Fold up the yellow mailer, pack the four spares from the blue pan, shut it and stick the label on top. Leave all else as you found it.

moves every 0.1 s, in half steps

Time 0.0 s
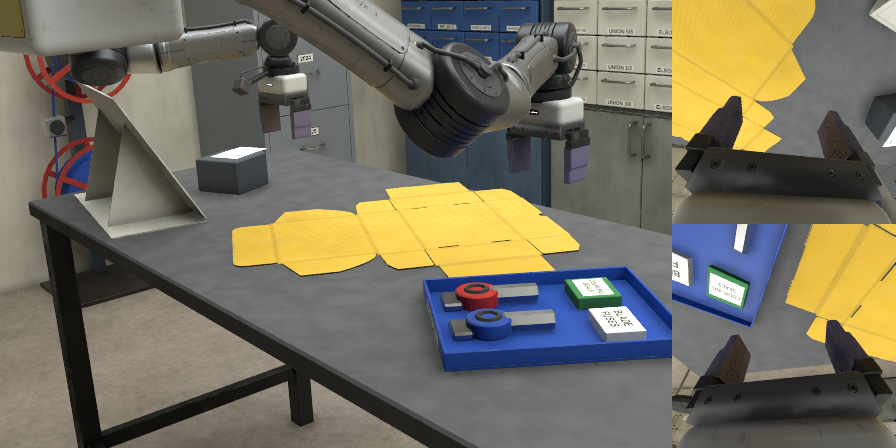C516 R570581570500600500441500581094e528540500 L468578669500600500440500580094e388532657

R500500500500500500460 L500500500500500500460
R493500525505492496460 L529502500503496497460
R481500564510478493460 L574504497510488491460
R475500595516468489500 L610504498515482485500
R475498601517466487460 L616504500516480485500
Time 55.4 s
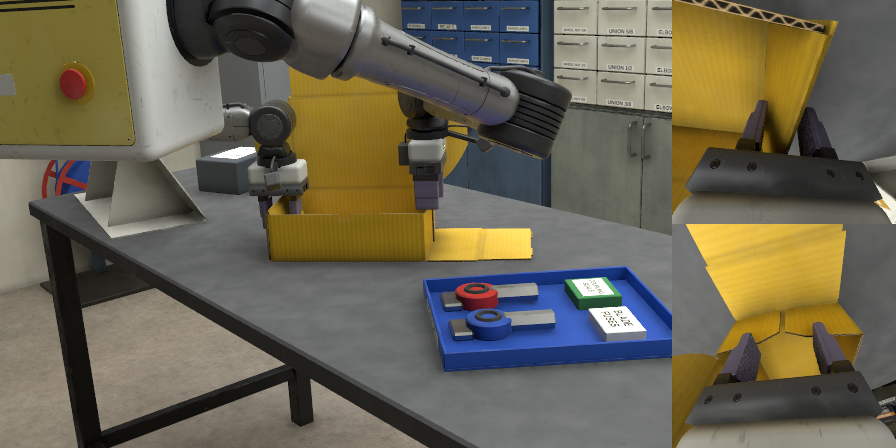C516 R531602617500600501479501402066e556552538 L466612629500600500402500519035e384559631

L498514499500500500460e500498500
L494514500
L489514499
hold
hold
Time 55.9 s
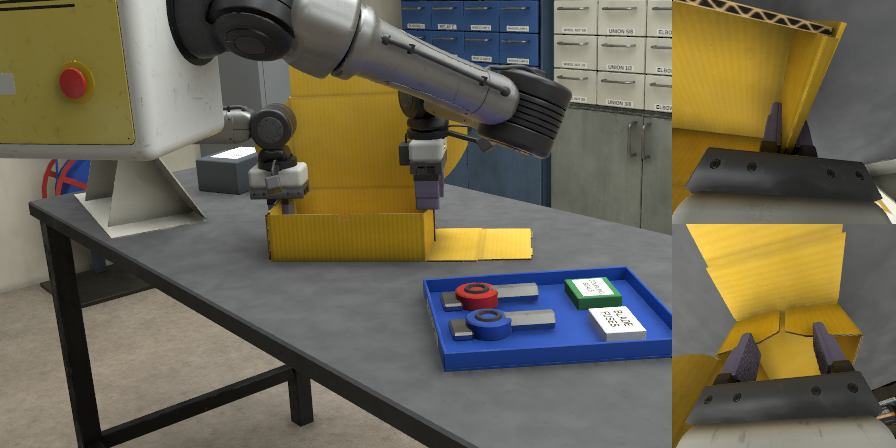C516 R531602617500600501479501402066e556552538 L467613629500600500402501519009e385559630

hold
hold
hold
L492506500502500516518
L487506499506500529500
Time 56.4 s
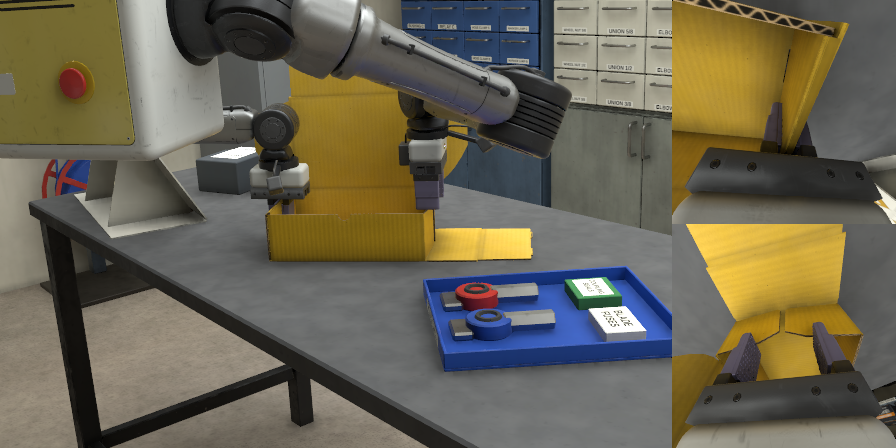C516 R531602617500600501479501402066e556552538 L466613630495600501402495519011e386559630

L484506501507500538500
L484504501507502538500
L487510499505502526500
L491518498
L491522498502500506500
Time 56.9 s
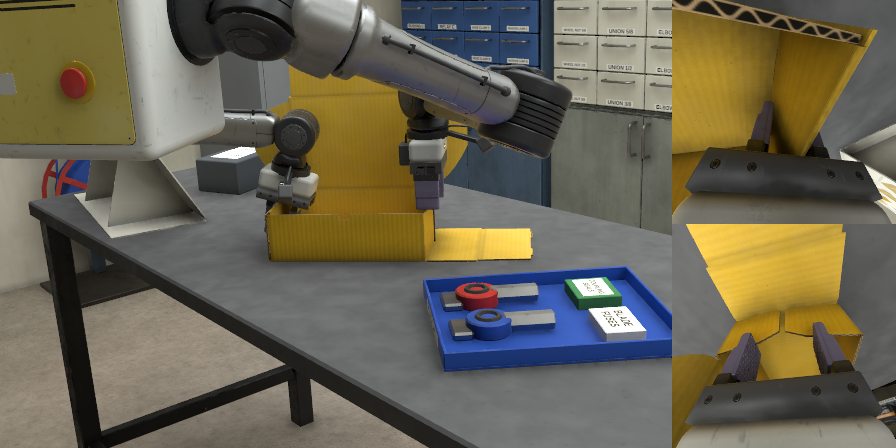C516 R531602617500600501479501402066e556552538 L465615630475597505405474519027e395557629

L489522499502498506500
L489522499
L489520499501500504500
hold
hold
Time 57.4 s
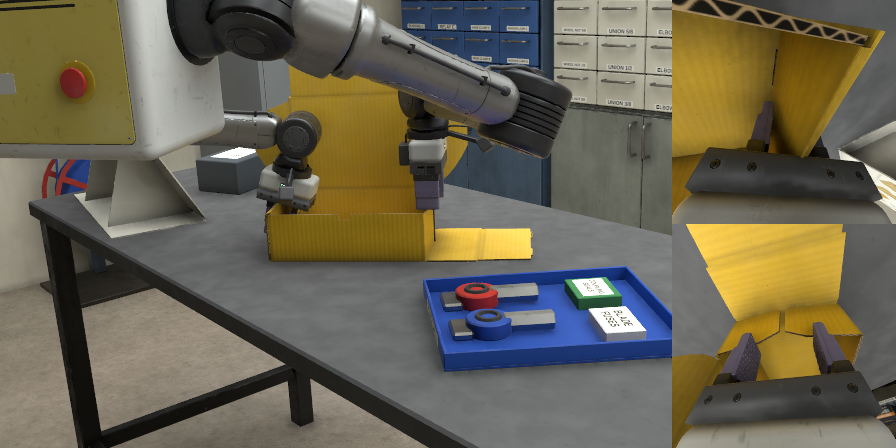C516 R531602617500600501479501402066e556552538 L464615630473596505406472519027e396557628

L489524499501500504503
L487526499502500506500
hold
hold
L489526499501498504500
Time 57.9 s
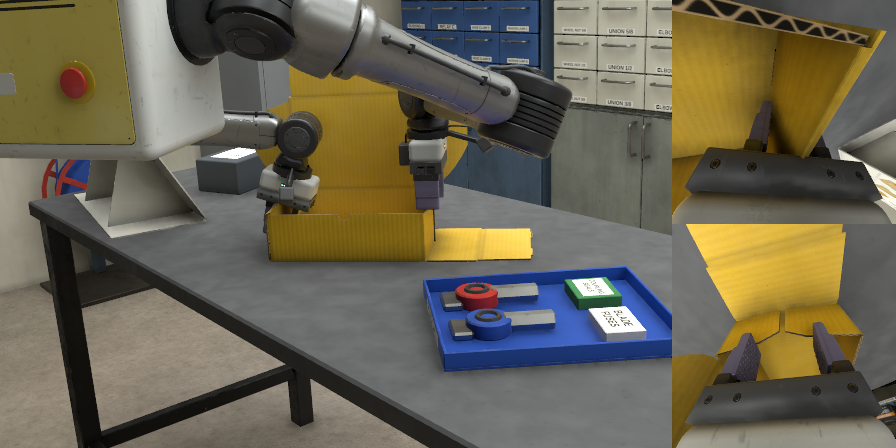C516 R531602617500600501479501402066e556552538 L464615630471596506406471519030e396557628

hold
L489526499
hold
hold
R514492490498516501460 L493510498499498498506
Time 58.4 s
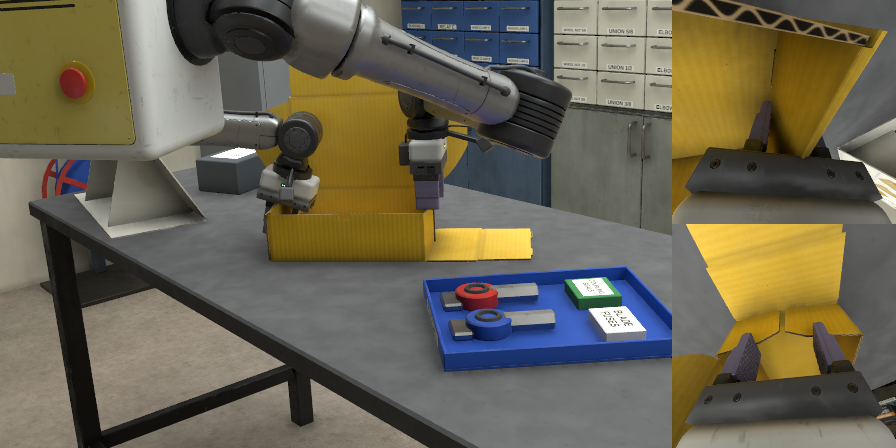C516 R531602617500600500478500402066e556552538 L464615630471596506406471519030e397557628

R535472486498536501460 L498496499497498488494
R560472485500556500460 L507498496492498465500
R575488487500570500500 L515504496489500447500e427518513
R582508487500576500460 L510514497492500459490
R583518484499578498460 L504522499
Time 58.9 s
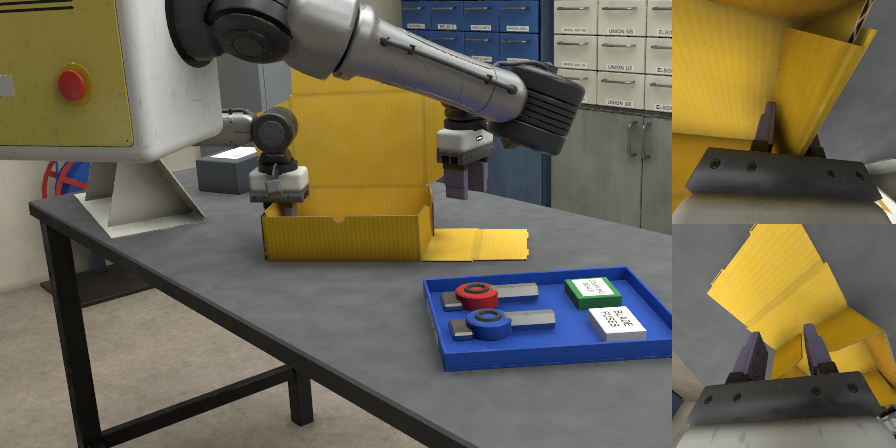C516 R548599613499600500429500429042e559550533 L466615629499600500402499519022e386559630

R580528483499578498460 L501524498
R577538484500578500462e501502483
R572546483500576500500
R574546483499576498500
R570548484499578498500
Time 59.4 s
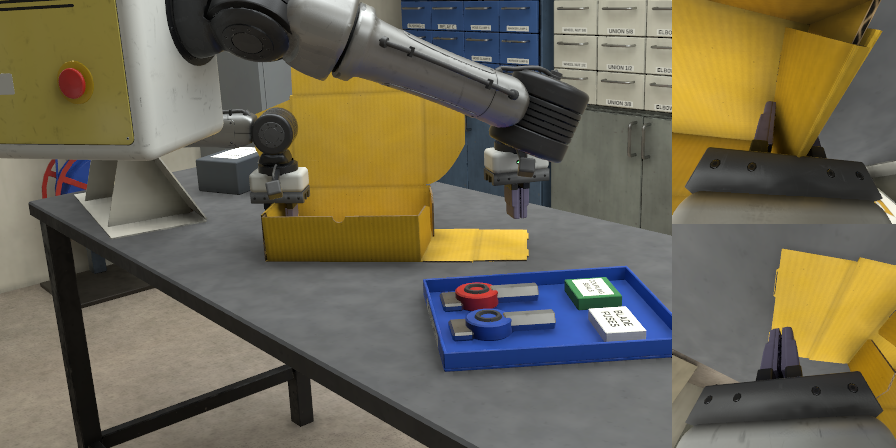C516 R568609609500600499400500492000e559551529 L466615629499600500402499519022e385560630

R566544485500572500500
R543530490500546500500
hold
hold
hold
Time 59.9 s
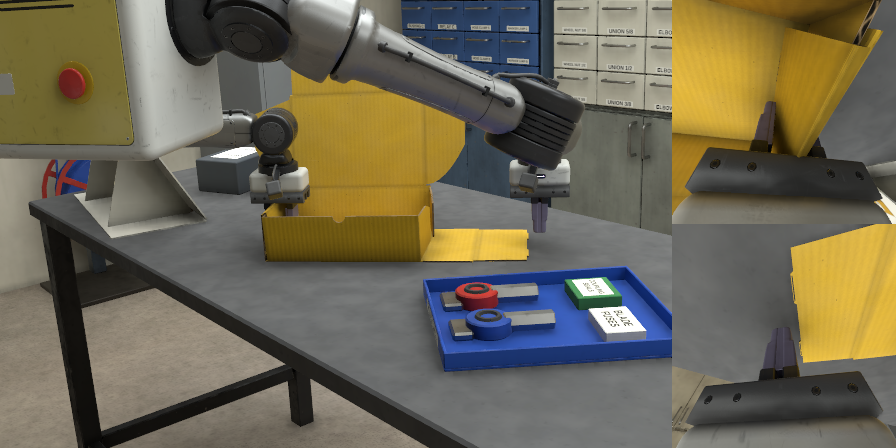C516 R576614608500600500402500519000e558554530 L466615629499600500402499519022e386560630

L498520499
hold
hold
R499498498
hold
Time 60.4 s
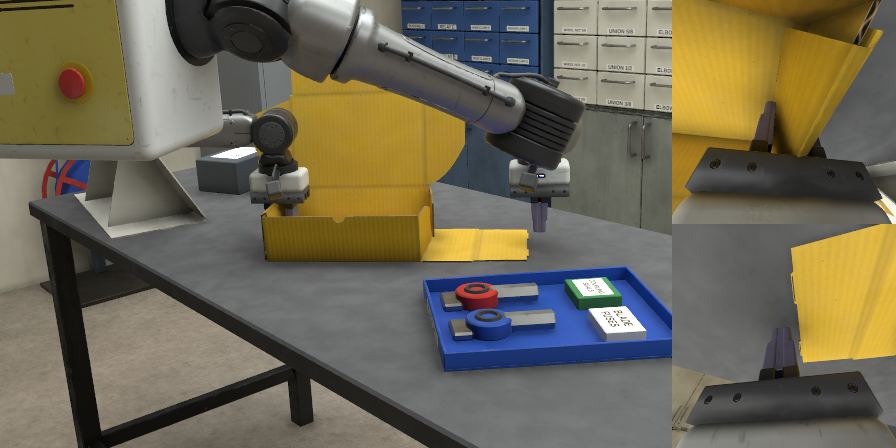C516 R575614608500600500402500519000e558554529 L466615629499600500402499519022e386560630

hold
hold
R498524499500502500500
R494544500
R491542498
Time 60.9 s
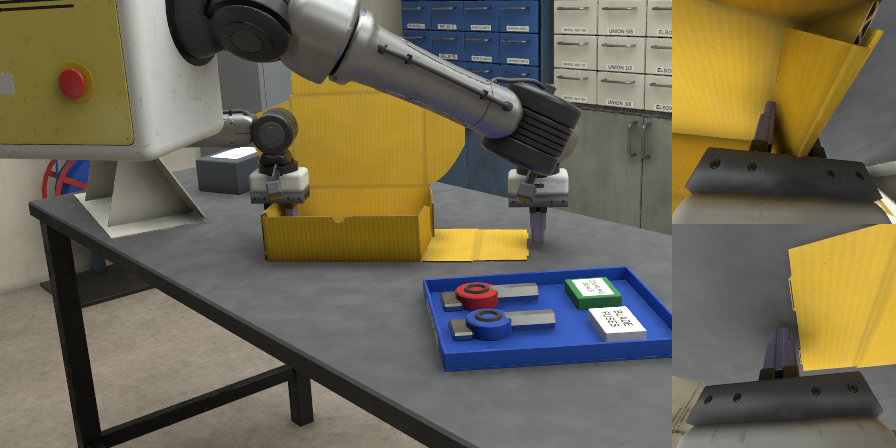C516 R575619608500600500402500520000e557555530 L466615629499600500402499519022e386560630

R494524500
R494510500
R490504501
R486502502
R484498502
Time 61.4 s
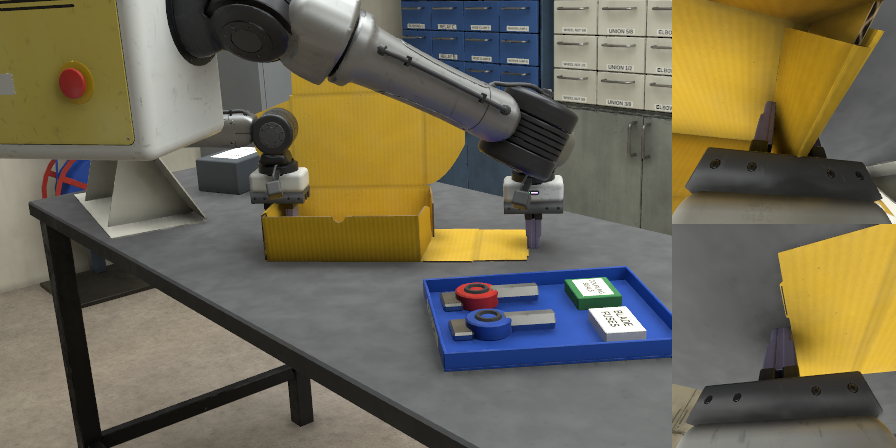C516 R573621609500600500402500520000e556557530 L466615629499600500402499519022e385560630

R490490501500500500500
R492476500
R488456501
R480442504
R466436506
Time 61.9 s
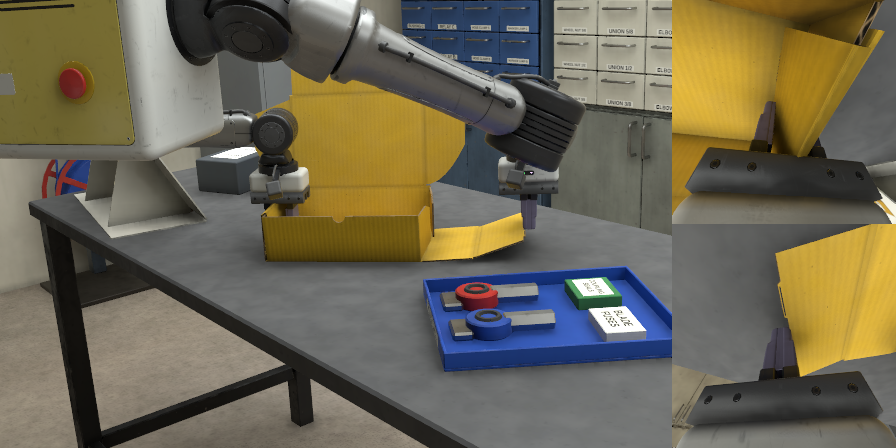C516 R571611609501600500402501520000e557554529 L466615629499600500402499519023e385560630

R451440510
R441458511
R437476512
R439492511e498502509
R439504511
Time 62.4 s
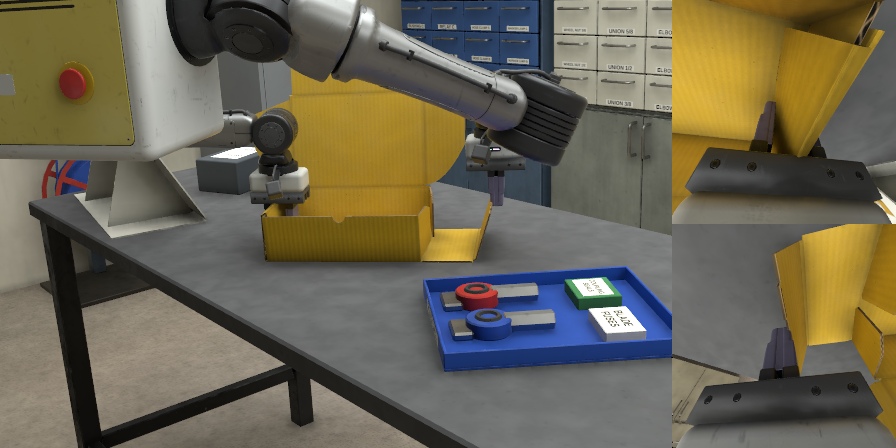C516 R557602612501600500402501520000e558552530 L466615629499600500402499519022e385560630

R445506512
R453512509
R476542503
R498564499500500500512
R501526496
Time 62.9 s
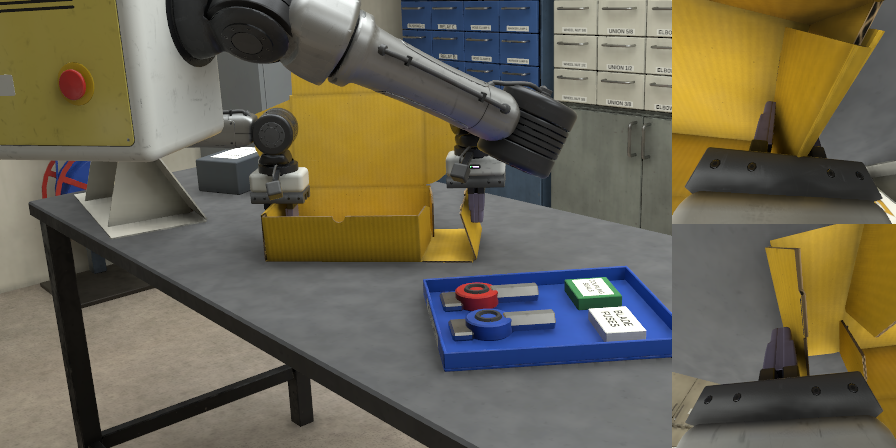C516 R551611613500600500402500520000e556557532 L466615629499600500402499519022e385560630

R491468498500500500525
R478442502
R464452506501500502526
R453466509
R445476512500500500521
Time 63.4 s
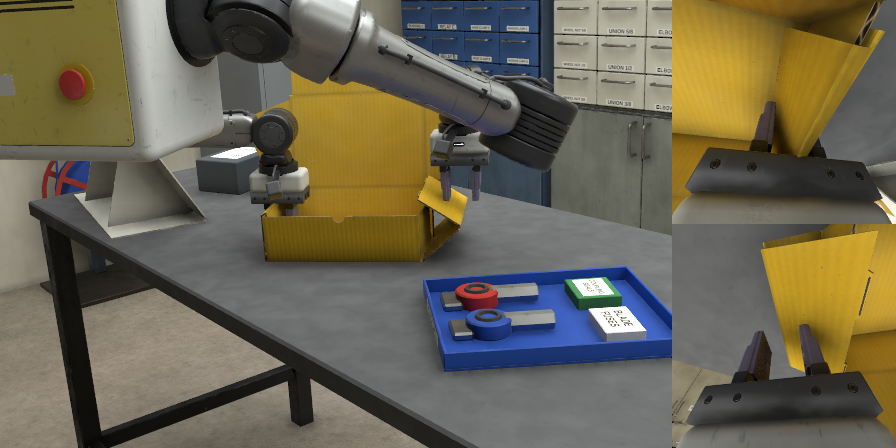C516 R543599615500600500402500520041e556555533 L466615629499600500402499520022e385560630

R441486511
R443496512500500500512
R451506510
R462514507500500500494
R472532504
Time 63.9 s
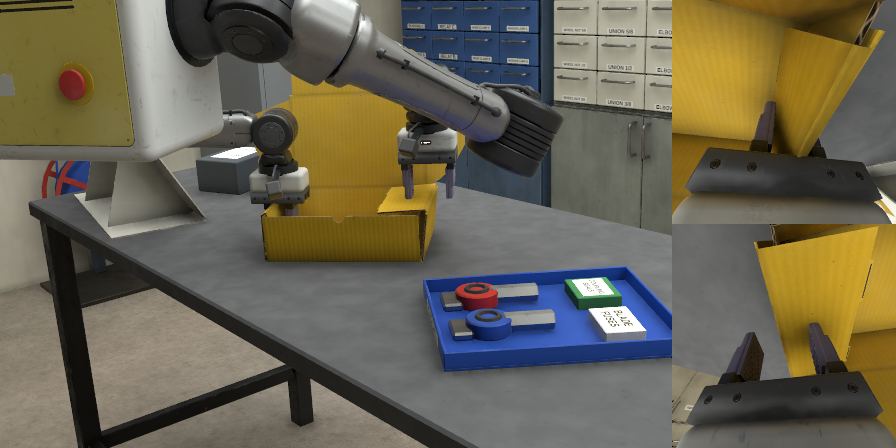C516 R530599617500600500402500520058e553558538 L466615629499600500402499520022e386560630

R480550502500500500482
R490564501
R499564498500500500460
R503548497500500500460
R503526497
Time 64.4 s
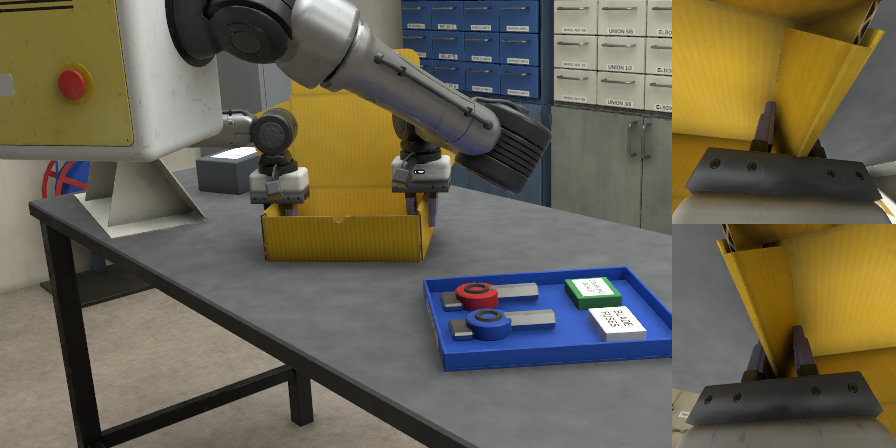C516 R528612618499600500402499520019e549563539 L466615629499600500402499520022e386560630

R507518496
R505516496
R501514496
R499514496
hold
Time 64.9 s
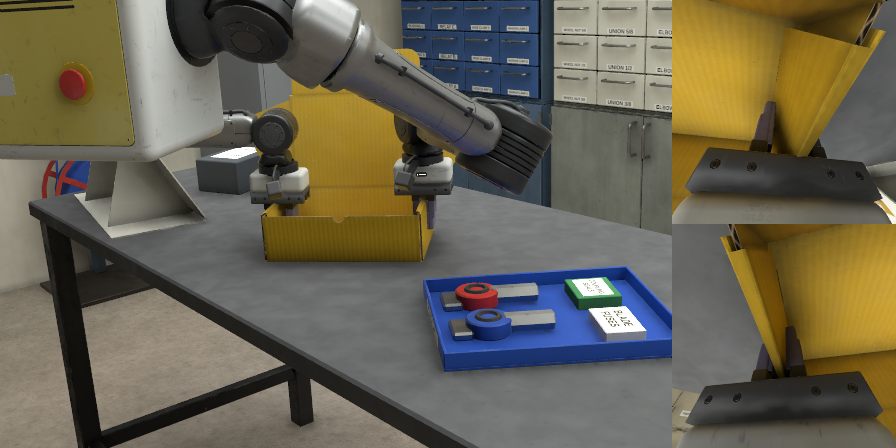C516 R529612618500600500402500520008e549563538 L467615629499600500402499520023e386560630

hold
R499514496
R499514496499500498519
R503514495497500488500
R509512495495500474500
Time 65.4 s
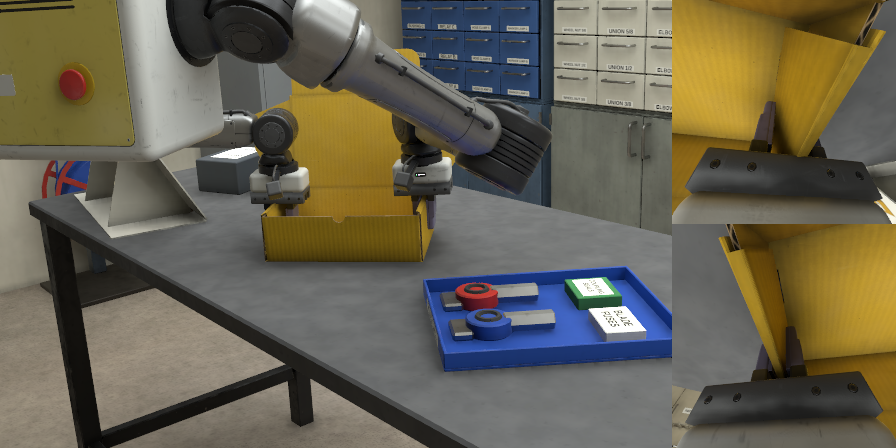C516 R529612618503600500402503520009e549563539 L467615629499600500402499520023e385560630

R513512494491500463500
R515512494490500459500
R513512494494500471500
R507516496
R507520496498500492500
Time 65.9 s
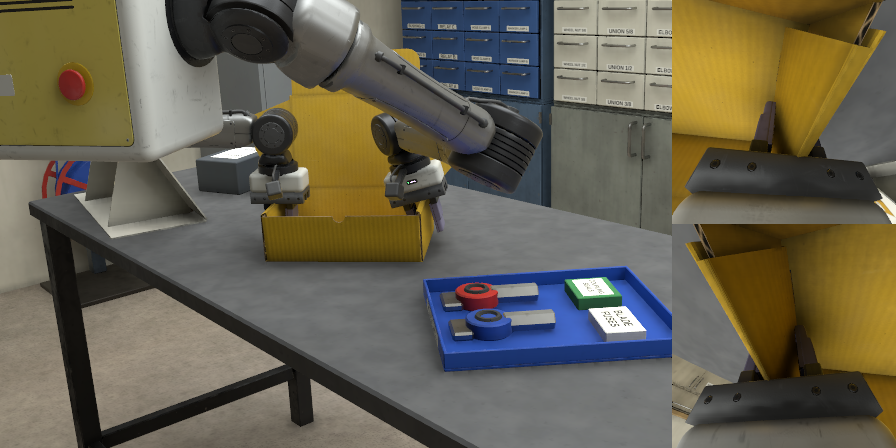C516 R531615617525597495405525520028e547564543 L466615629499600500402499519022e386560630

R507522496498498492500
hold
hold
hold
R507524496498502494500
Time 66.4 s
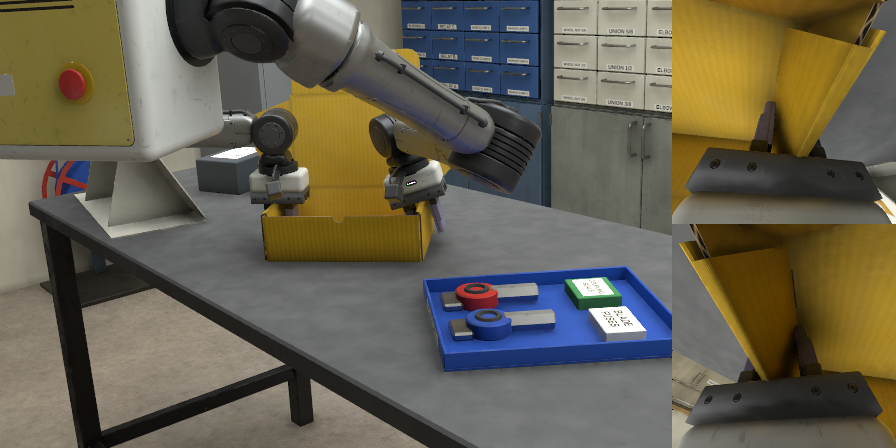C516 R531615617527596495406527519028e547564543 L466615629499600500402499519022e386560630

R509526495498502492500
hold
hold
R509530493
R509534493
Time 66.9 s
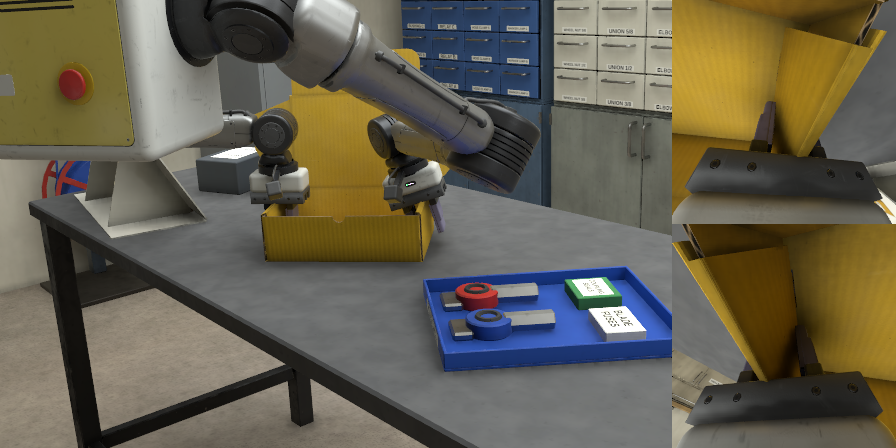C516 R531615617528596495406529519029e547564543 L466615629499600500402499519023e386560630

hold
hold
hold
hold
R505512496498500501507e502496499 L498506499499500498511
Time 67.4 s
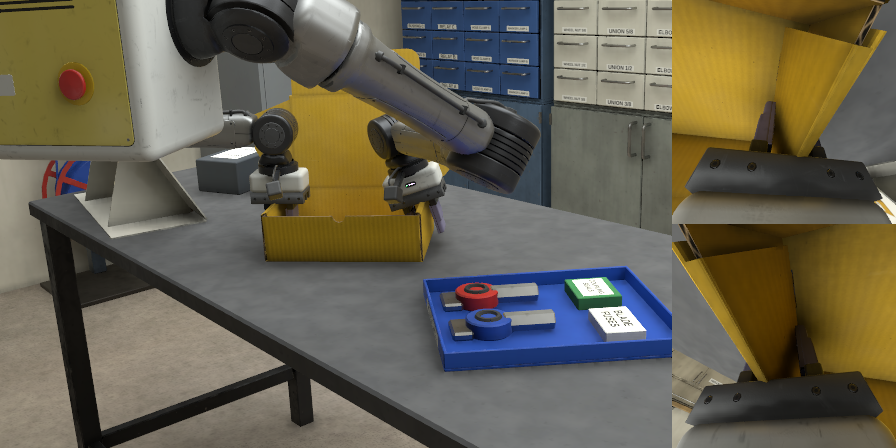C516 R531615617528596495406529519028e547564543 L466615629499600500402499519022e386560630

R499490498501500510505e509488495 L496486499
R492462500507500533500 L492440502
R488436501511500551540 L490398507499504498516
R500416494508500541540 L483396513500520500500
R516412475503498518540 L470422511500540500500
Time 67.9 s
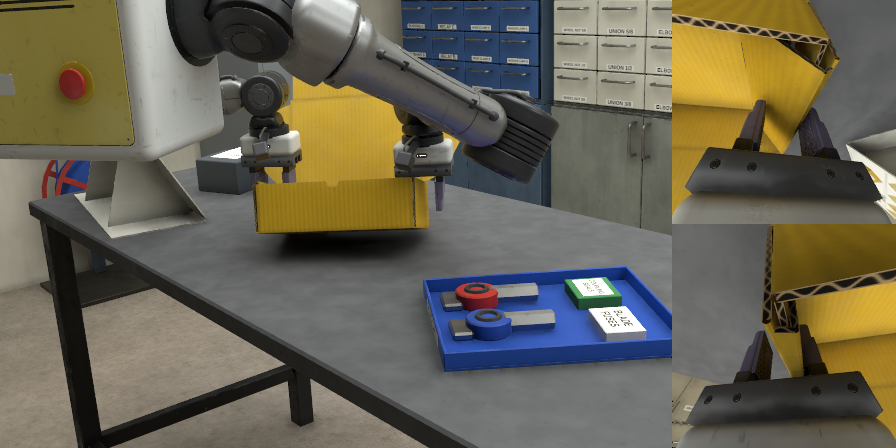C516 R530602616500600500402500520034e551560538 L464597631500600500404500529043e382553635

R541442438501494504540 L459448508500560500500
R564480403500492500540 L448466509499572502500
R585504382500490500526 L443476512501576504500e452460522
R605508374499488498500 L433476519501580504500
R501500502501498502500 L497496505499504498500
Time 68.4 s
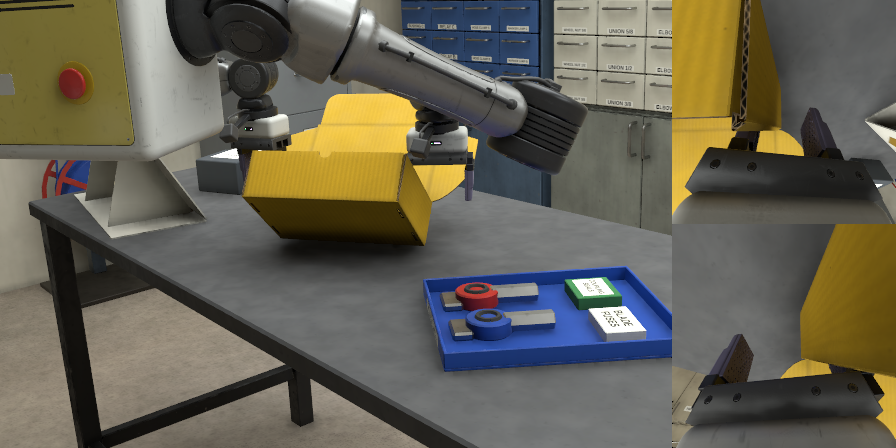C516 R534597606499600500402499518086e558555527 L460591630502600500418502557047e378547638

hold
R505502494501494502505
R509500495500496500500
hold
hold
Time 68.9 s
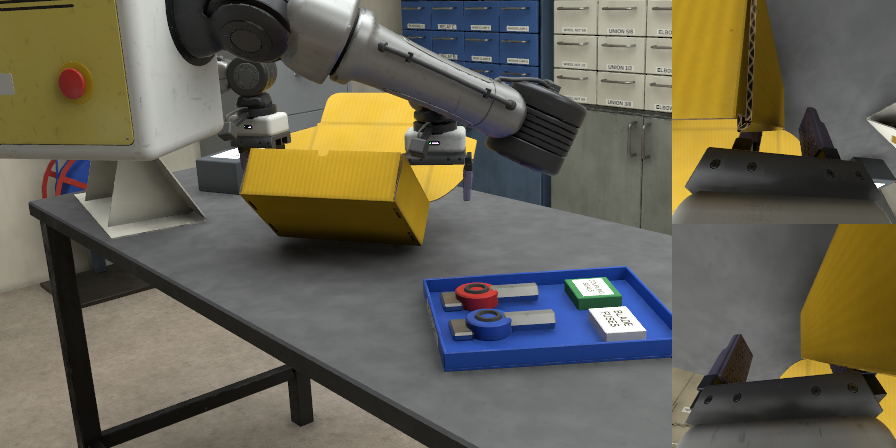C516 R533597605498600500402498517088e557555527 L460590630503600499419503558043e378547638

hold
hold
hold
R515500510500498500492 L504502515
R523500522500500500500 L513502530
R534498538 L526500549500502500500
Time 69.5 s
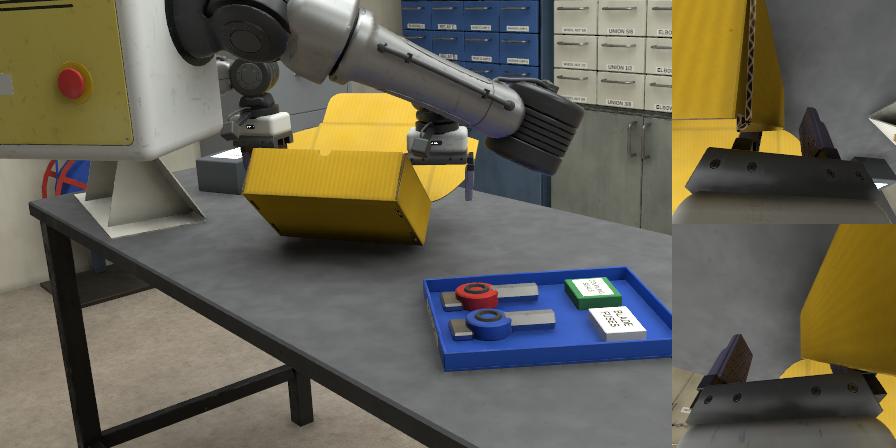C516 R534597607498600500402498517087e557555529 L462590632503600499419503558044e379547638

R543498550502502499500 L534500561500504500500
R550500557 L539502570
R553500560 L539504572501504502500
R550504558500502500500 L539506570
R547506553 L536508567502504499500
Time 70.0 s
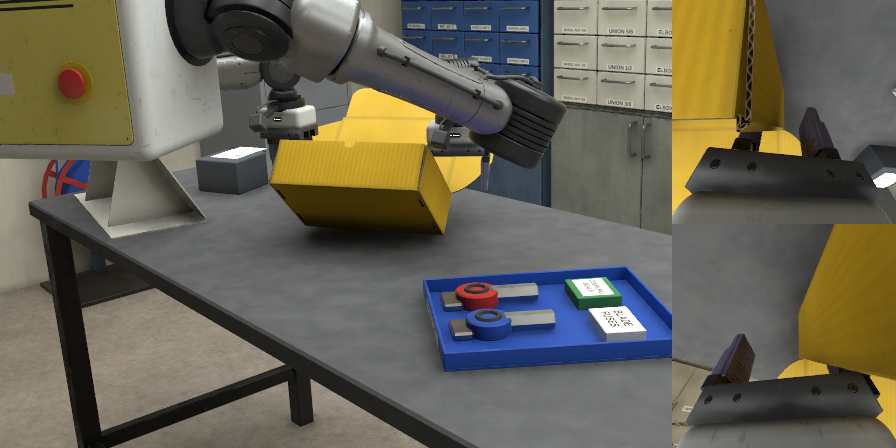C516 R544597622498600500402498520082e554555541 L473591648502600498420503560044e391543637

R539508541 L528512554
R529510527501500498500 L517514537502504499500
R514512504 L501516510e506496500
R503514482 L487518485
R493522462 L478528467
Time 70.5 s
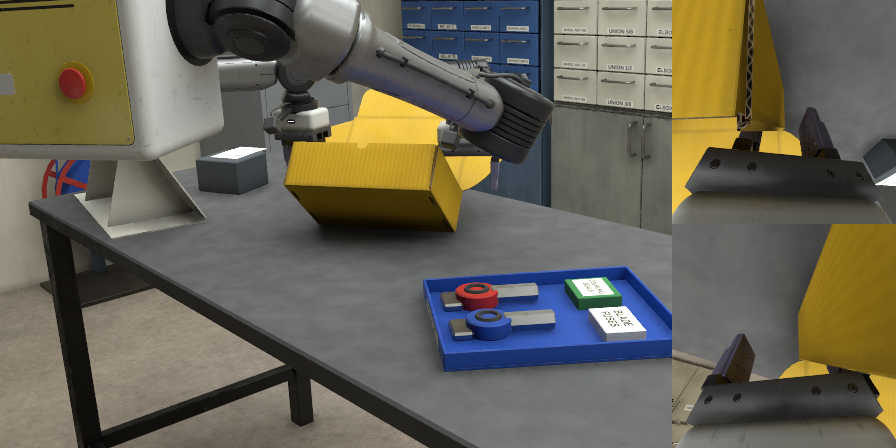C516 R548599628499600501402499521082e552555545 L477593654503600499421503561043e396542635

R488532451 L472538454
R488538449 L470548453
R489540453 L471550456
R493538462 L475550465
R497536468 L478548473
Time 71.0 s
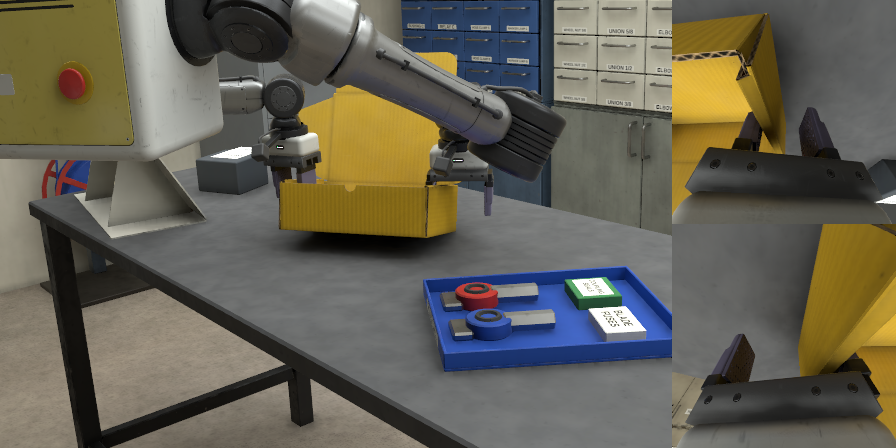C516 R544608617499600501402499521082e553559535 L472603642503600499421503561044e390550634

R499530475 L482544482
R501524483 L485536490
R505514490 L489524497
hold
hold
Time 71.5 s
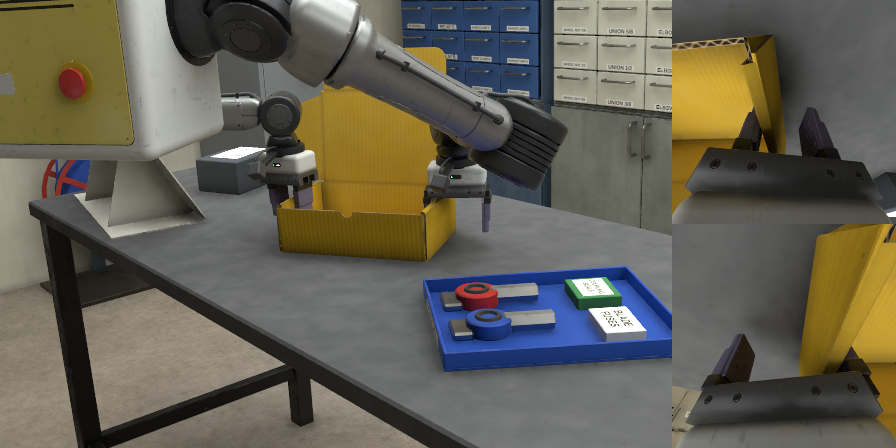C516 R542613614499600501402499521082e553561532 L471609639503600499421503561044e388554633

R493500504 L504504499502502506500
R480494510499498498500 L513498496502502508500
R481478512 L513480496
R491458507e510480507 L504460501
R499434502 L500434500
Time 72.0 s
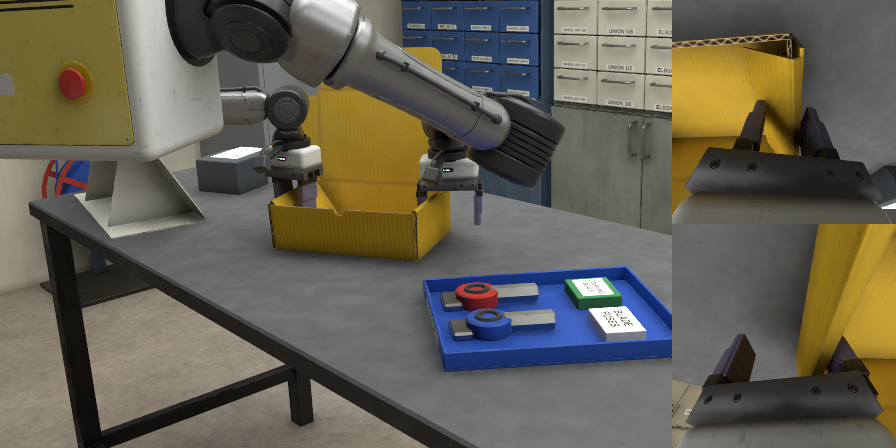C516 R539609615500600500402500520080e553560534 L472605638500600500421500562042e391552633

R501418498 L500418500500504500500e496456522
R507420488500498500500 L488424510500522500500
R517436472 L470444519501544502500
R534468438498494501500 L455462523501562502500
R550498407498490501500 L449470527500572500500
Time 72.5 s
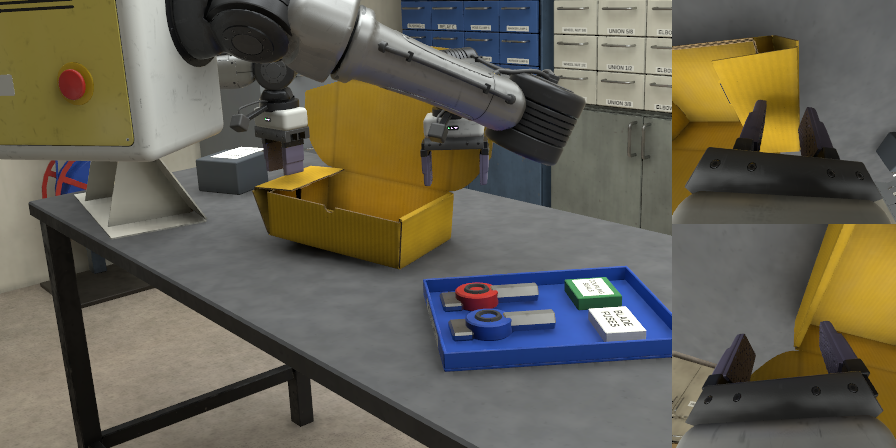C516 R543592609500600501402500518080e559552529 L467589641500600500441499581042e386542639

R562516391500490500500 L448474528500576500500
R564518390500490500500 L448476528500576500500
R562518391500488500500 L446474530500576500500
R562516391500488500500 L447474532498576501500
R564518390500490500500 L447474532499578502500e451464512
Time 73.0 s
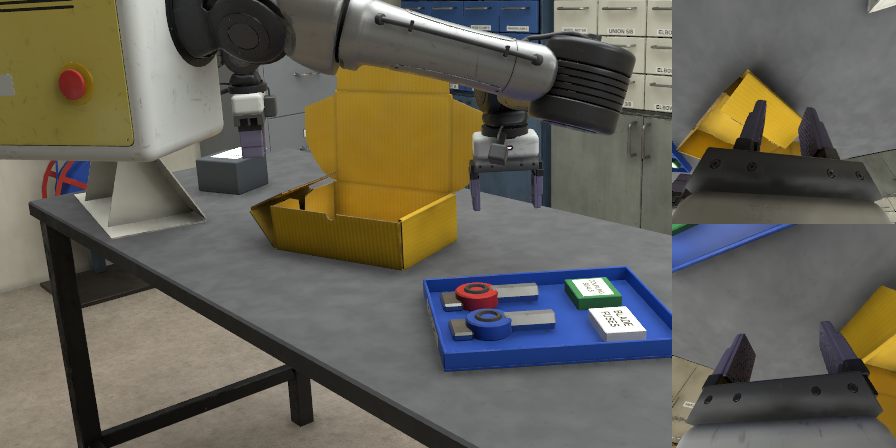C516 R559596581500600501400500508080e566537500 L453582649500600500506500600042e372535643

R564518390498490501500 L452476528501572502500
R563516392498490501500 L470484517500546500500
R562516391500490500500 L489494505500518500500
R564516390500490500500
R560514397500490500500
